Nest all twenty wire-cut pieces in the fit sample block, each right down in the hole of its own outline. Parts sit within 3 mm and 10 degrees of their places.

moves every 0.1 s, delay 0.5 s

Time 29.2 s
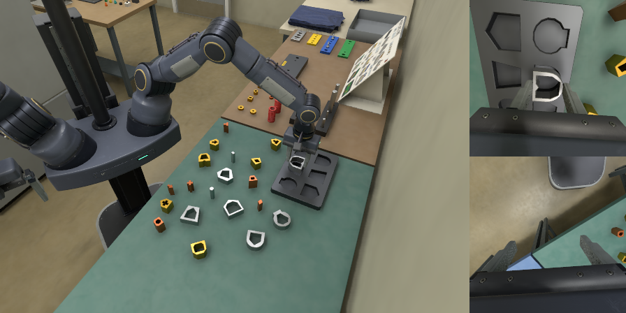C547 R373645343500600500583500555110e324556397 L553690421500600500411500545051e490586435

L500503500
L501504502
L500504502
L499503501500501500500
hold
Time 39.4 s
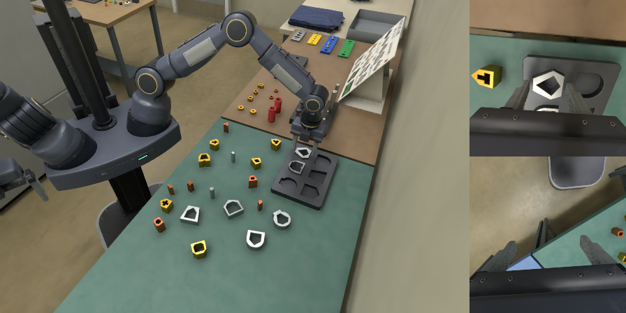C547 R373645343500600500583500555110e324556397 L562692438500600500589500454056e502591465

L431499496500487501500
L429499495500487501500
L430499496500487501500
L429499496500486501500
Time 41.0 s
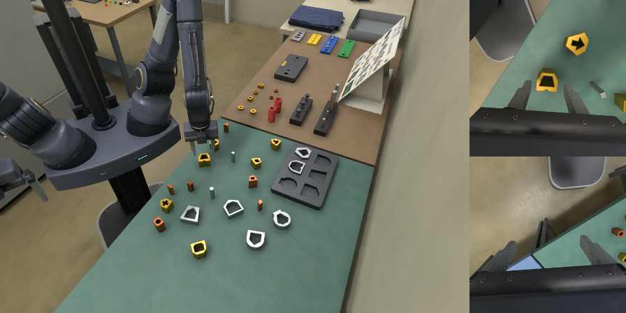C547 R372645343500600500583500555110e324556397 L471689432500600500599500513056e467559465

L500506500
L500512500
L500513500
L499510500500500500460
L499505501500500500460
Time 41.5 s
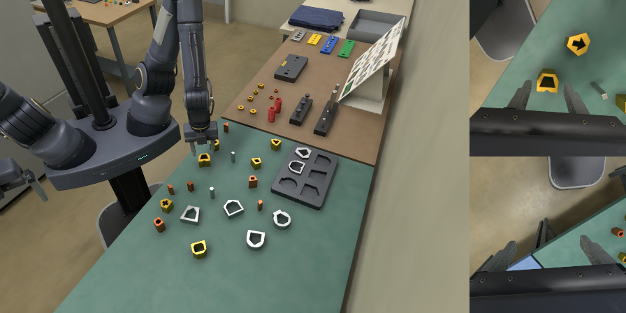C547 R372645343500600500583500555110e324556397 L471690432500600500599500513056e468560464

L499501501500500500460
hold
L500500501500500500460
L500500501500500500460
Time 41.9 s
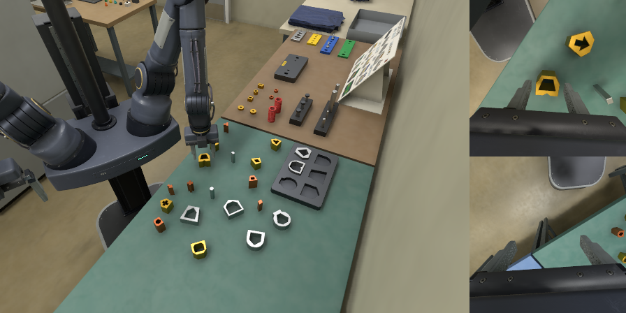C547 R372645343500600500583500555110e324556397 L471694432500600500599500513056e470562458

L500497501500500500490
L501485500500500500490
L505470500499498500490
L520461498499493500500
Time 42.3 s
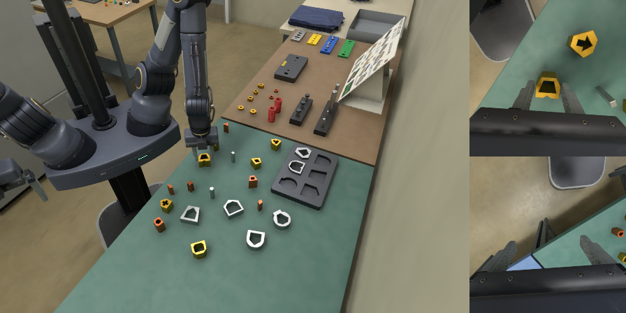C547 R372645343500600500583500555110e324556397 L471695432500600500599500513042e471562456

L538461496500487500500
L554474493500482500500
L562491492500479500500
L566499492500478500500
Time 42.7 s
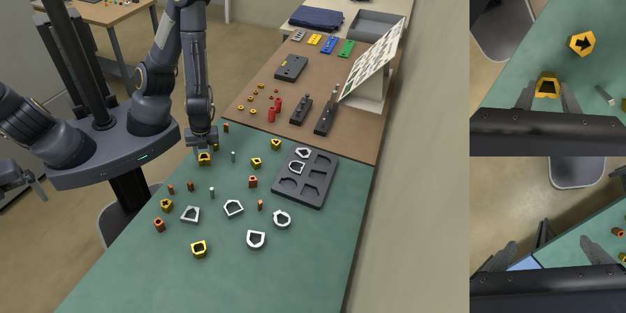C547 R373645343500600500583500555110e324556397 L471693432500600500599500513042e470561460

L568499493500477499500
L566499493500477499500
L566499493500477499500
L566499492500478499500
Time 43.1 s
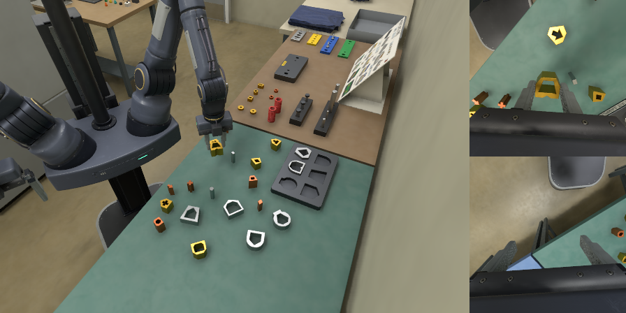C547 R372645343500600500583500555110e324556397 L486678430499600500595501530042e465558473

L564499492500478499500
L562502493500479499500
L554505494500482499500
L535511496500488499500
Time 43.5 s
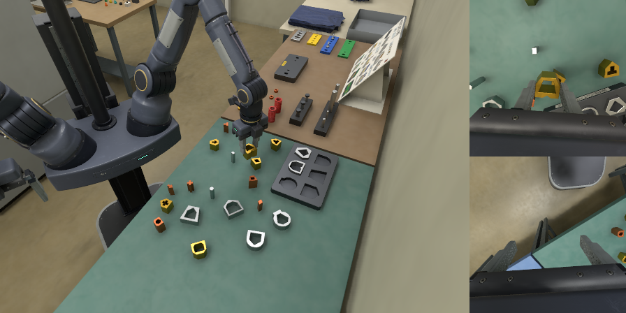C547 R373645343500600500583500555110e324556397 L515678426499600500580501560042e476564464

L519514498500493499500
L506511499
L501505500
L499501500
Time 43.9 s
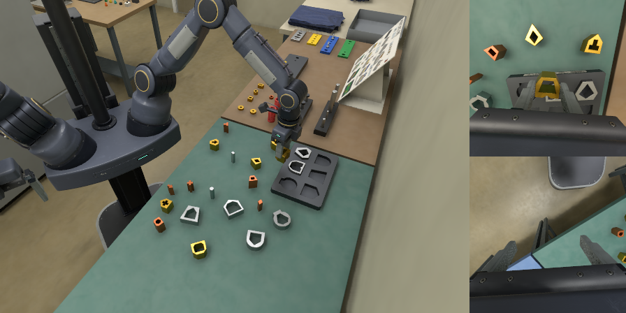C547 R373645343500600500583500555110e324556397 L543679423499600500556501583042e488575455

hold
hold
L498500501
L497501501
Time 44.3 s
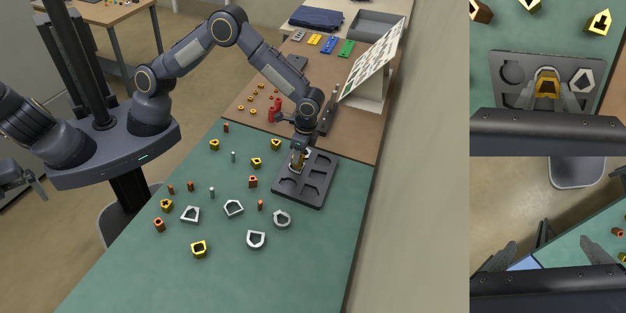C547 R373645343500600500583500555110e324556397 L553685421499600500545500589042e494583451

L498502500
L500503499
L500504500
L499503501
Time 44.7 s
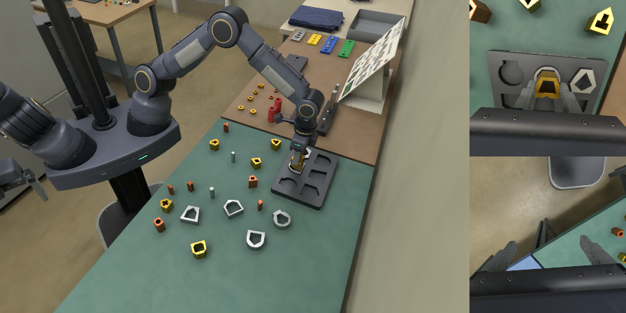C547 R373645343500600500583500555110e324556397 L553686421500600500545500589042e495584451

hold
hold
hold
L499502501
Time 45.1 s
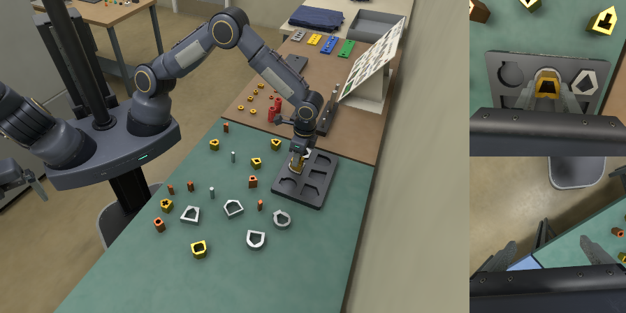C547 R373645343500600500583500555110e324556397 L553688421500600500545500589042e495584450

L499506501
L499508501
L499508501
L499505501
L499504501500500500510
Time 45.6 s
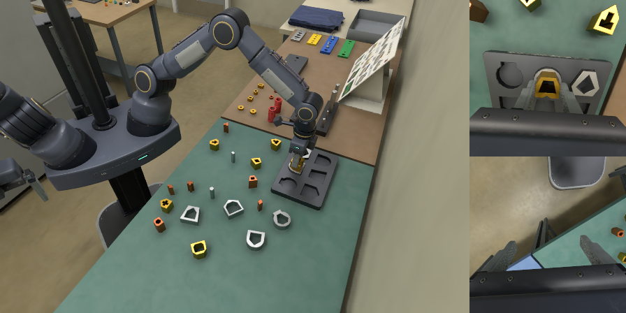C547 R373645343500600500583500555110e324556397 L553688421500600500545500589042e495585450

L499501501500499499508
hold
L499499501500500500500
hold
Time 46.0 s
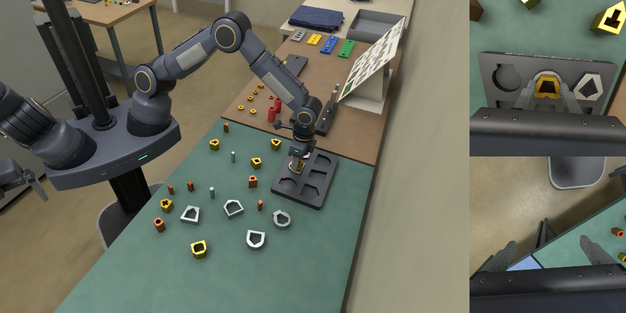C547 R373645343500600500583500555110e324556397 L553692421500600500545500589042e497587449

hold
L499497500
L498488499
L495478498500500500517
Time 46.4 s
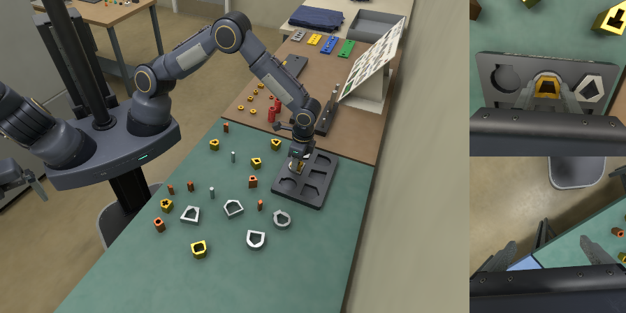C547 R373645343500600500583500555110e324556397 L553693421500600500545500589049e497587449

L480476491500499500500
L464479482500497500500
L450487473500496500500
L443495470500496500500
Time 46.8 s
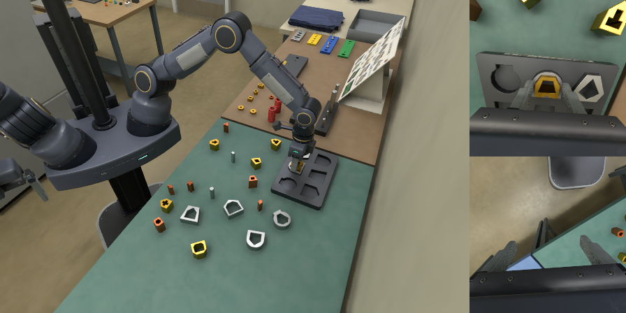C547 R373645343500600500583500555110e324556397 L553692421500600500545500589050e497587449

L440499469500495500500
L439499468500495500500
L438500468500495501500
L440499469500496501500
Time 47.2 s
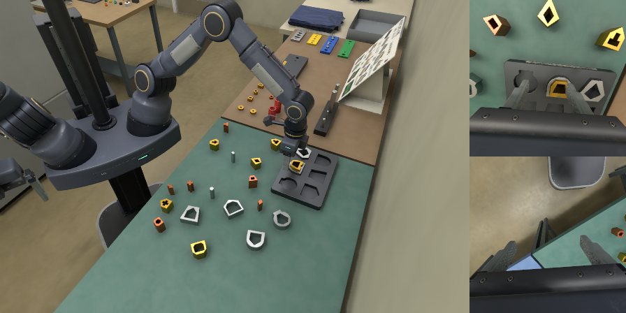C547 R373645343500600500583500555110e324556397 L542683416500600500542500591067e490579450

L438499468500496500500
L438499468500495500500
L438500468500495500500
L439500468500495501500
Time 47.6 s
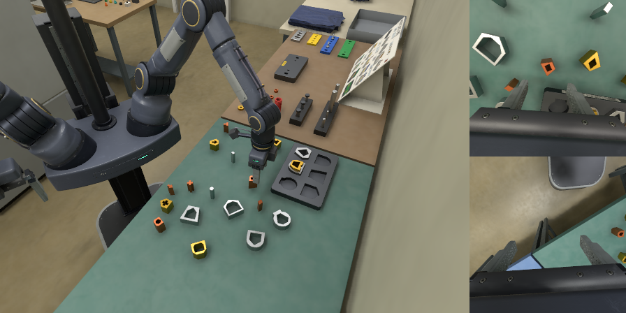C547 R372645343500600500583500555110e324556397 L516683402501600500536500593067e479571444

L443503471500496501500
L452508475499497500500
L468515484499498500500
L483519492500498501500
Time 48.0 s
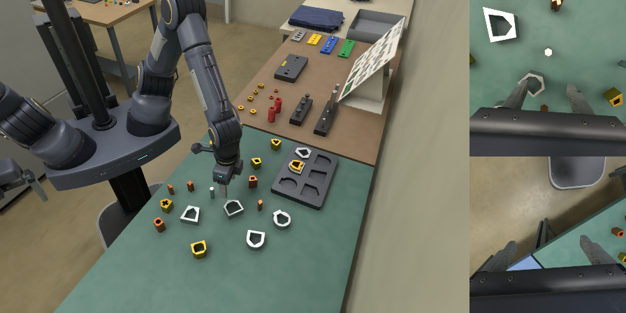C547 R372645343500600500583500555110e324556397 L490683388501600500529500596067e468567437

L494516497
L499509500
L500504501
hold
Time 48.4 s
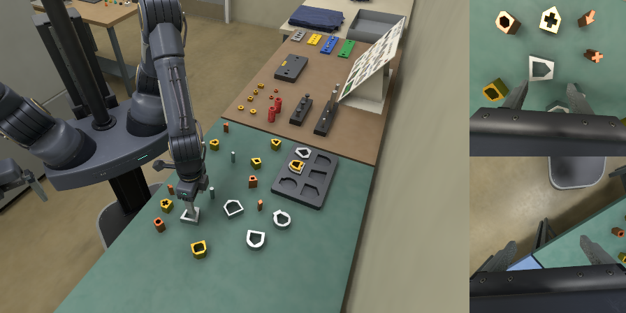C547 R372645343500600500583500555110e324556397 L467686375501600500524500597067e456567426

hold
hold
hold
L500499502
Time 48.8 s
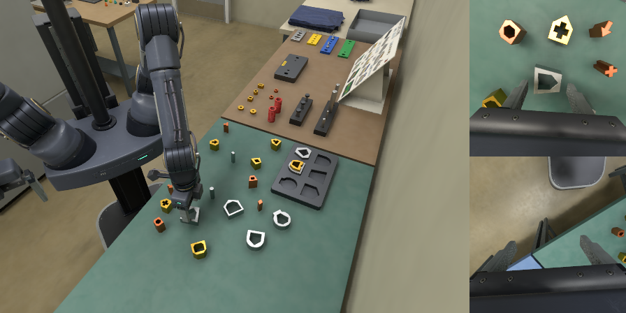C547 R372645343500600500583500555110e324556397 L465692374500600500522500597067e454571421

L501499502
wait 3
L500506501
L500512500
L500513500
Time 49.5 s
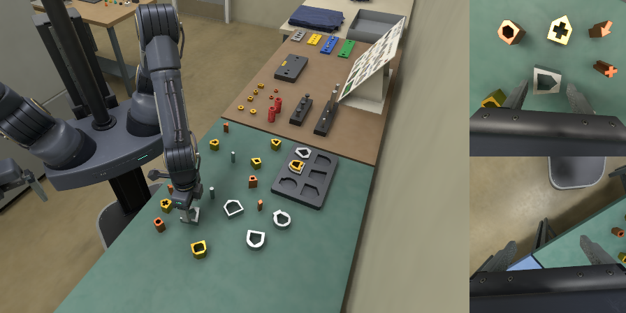C547 R372645343500600500583500555110e324556397 L465692374500600500523500597067e455571421

L499510501500500500460
L499506501499500500460
L500502501499500500460
hold
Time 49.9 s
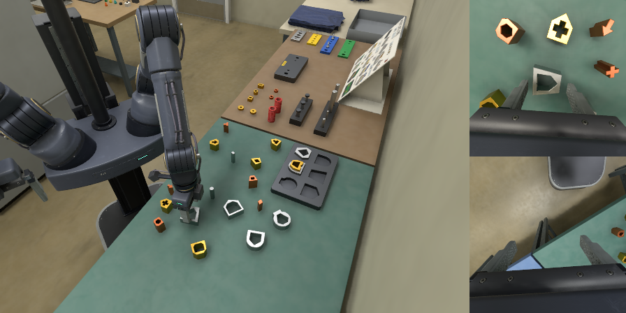C547 R372645343500600500583500555110e324556397 L465694374500600500523500597067e455571420

hold
L500499501500500500460
L500497501501500500490
L501484501501500500490
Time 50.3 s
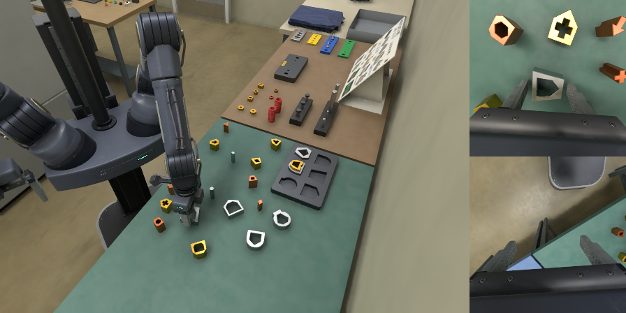C547 R372645343500600500583500555110e324556397 L465698374500600500523500597067e455574417

L505470502500499499490
L520459508499493499500
L536458515500487500500
L551470520500481501500
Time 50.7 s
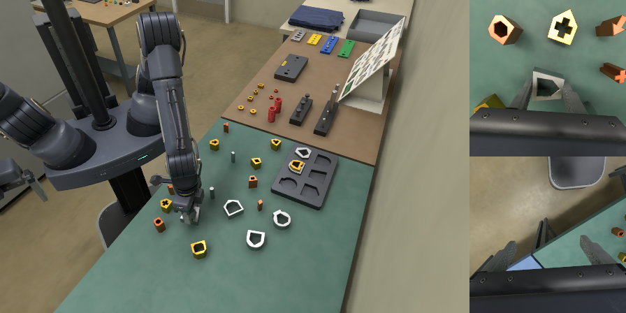C547 R372645343500600500583500555110e324556397 L465698374500600500523500597052e456574417

L561488523500478500500
L564498524500477500500
L564499524500477500500
L563498524500477499500
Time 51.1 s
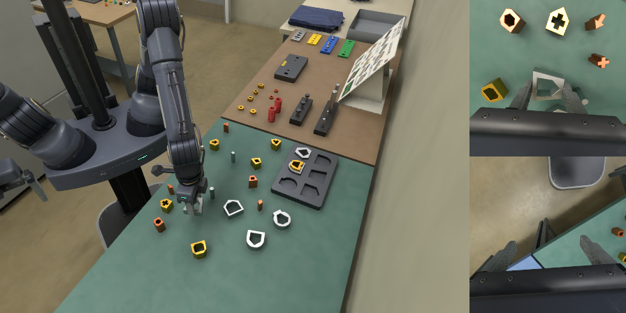C547 R372645343500600500583500555110e324556397 L471685376501600500516500599052e455569424

L564498525500477499500
L564499524500477499500
L562499523500477500500
L562499523500477500500
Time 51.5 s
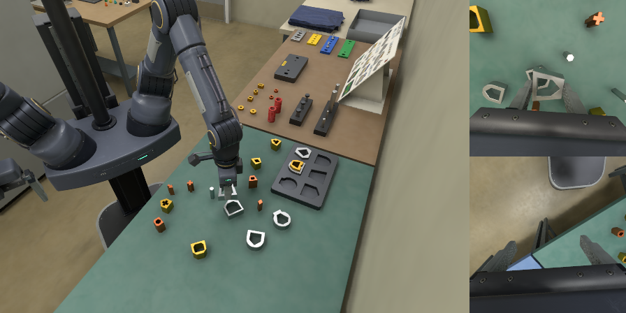C547 R372645343500600500583500555110e324556397 L496680385499600500484500599052e463567432

L562499524500478499500
L562499524500478499500
L562499523500477499500
L558503522500479499500
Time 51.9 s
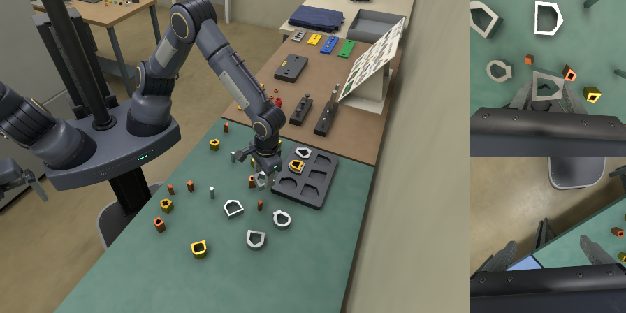C547 R372645343500600500583500555110e324556397 L524680396500600500451500587052e474572434

L550508519499482499500
L533517513499488499500
L518523507500493499500
L506518502
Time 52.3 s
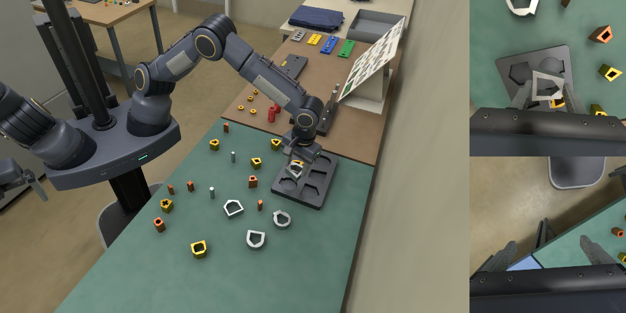C547 R372645343500600500583500555110e324556397 L551680406499600501424499565052e486583433

L501509500
L498502500
hold
L499498500
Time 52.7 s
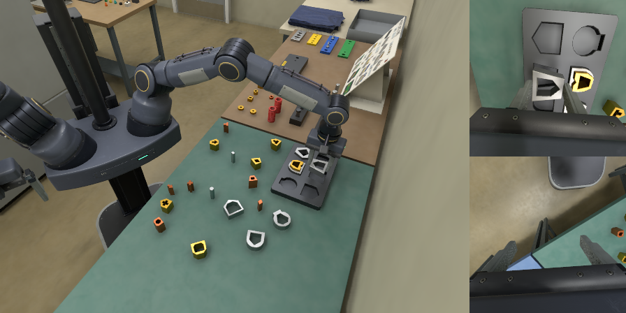C547 R373645343500600500583500555110e324556397 L570686413499600500411499546052e499600435

hold
L499498500
L498498499
L497498497
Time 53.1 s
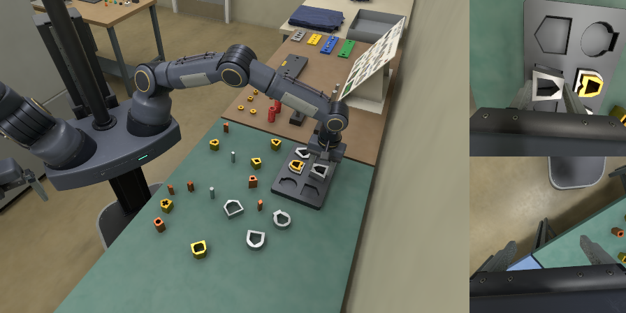C547 R373645343500600500583500555110e324556397 L571691413500600500411500545052e501604434

L498500498
L499501500
L500502502
L500503502
L499503501
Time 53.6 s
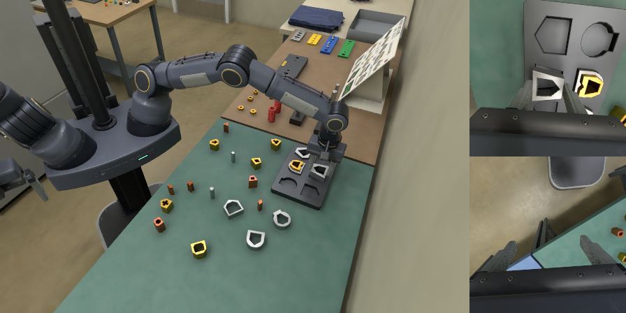C547 R373645343500600500583500555110e324556397 L571691412500600500411500545052e501604434

L498502500
L499502500
hold
hold
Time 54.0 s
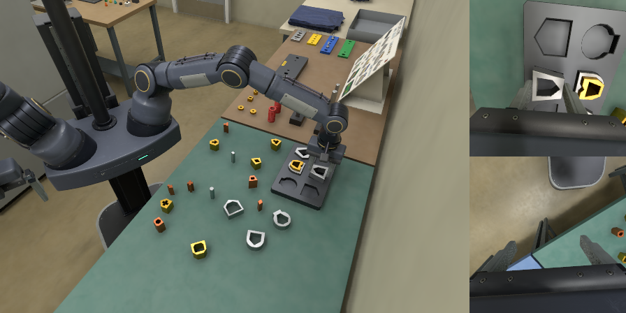C547 R373645343500600500583500555110e324556397 L571692412500600500411500545052e501605434

hold
L499500501
L500503501
L500504500
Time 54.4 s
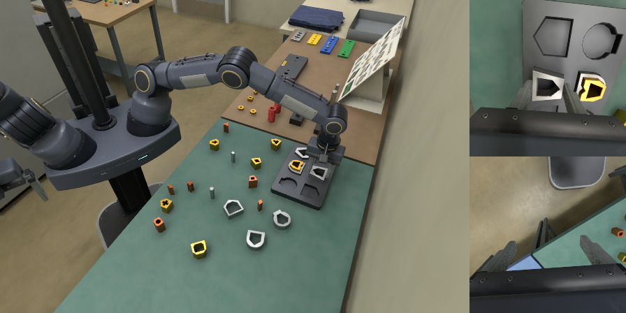C547 R373645343500600500583500555110e324556397 L571693412500600500411500545052e501605434

L500504500500500500510
L500501500500500499508
hold
hold
hold
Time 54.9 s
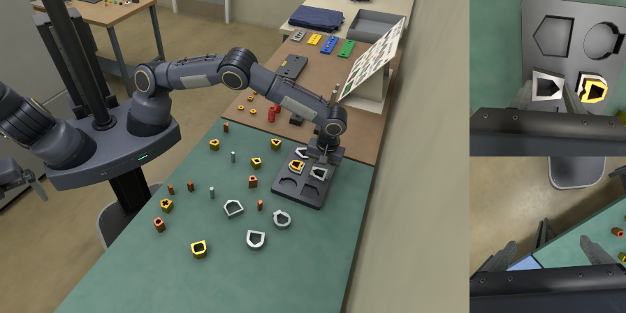C547 R373645343500600500583500555110e324556397 L571694412500600500411500545052e501606434

hold
L498497501
L497486501
L494475500500502500476
